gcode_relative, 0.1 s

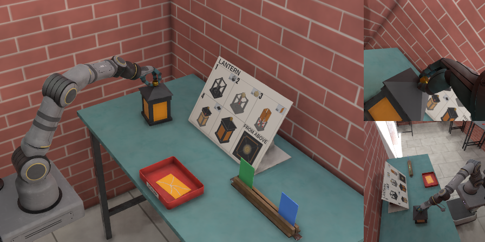R 638 167 168, 37 0 -93, 93 4 37, 15, tips 11 30 103, 18 54 106, 3 61 106. Base. Camera -209 -1207 1101, 48 67 -57, 81 -59 0

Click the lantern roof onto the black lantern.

G91 G1 X0.0 Y0.3 Z4.2 A0.0 B0.0 C0.0 S0.0
